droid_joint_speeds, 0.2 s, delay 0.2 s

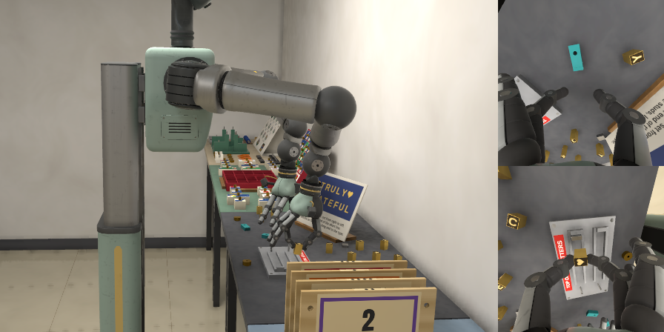R joints 85 26 -111 111 -71 -2 -7, 382 -104 82, -17 0 -99, -99 -1 17, 15, tips 0 -17 144, 23 79 145, 0 15 146, -23 79 145. L joints 87 41 -116 119 -64 -13 30, 389 182 66, -5 -4 -100, 69 72 -6, 39, tips 0 29 145, 23 -100 132, 0 -27 146, -23 -102 130. Torso joints 811. Base. Camera 52 -1687 611, 11 98 -19, 99 -11 2

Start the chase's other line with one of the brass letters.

[0.00, 0.00, 0.00, 0.00, 0.00, 0.00, 0.00, 1.00, 0.000, 0.000, 0.000, 0.000, 0.000, 0.000, 0.000, 0.000, 0.000, 0.000, 0.000, 0.000, 0.08, 0.78, -0.08, -0.12, 0.09, 0.11, -0.16, 0.69, 0.000, 0.000, 0.000, 0.000, 0.000, 0.000, 0.000, 0.000, 0.000, 0.000, 0.000, 0.000, 0.001, 0.000, 0.000, 0.00]
